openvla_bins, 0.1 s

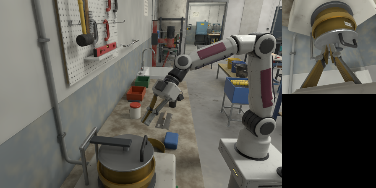R 22 106 753, -54 83 -13, 62 29 -73, 7. Camera 1540, 0 -93 -37

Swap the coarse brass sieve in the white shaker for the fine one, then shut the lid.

134 124 131 128 128 128 67
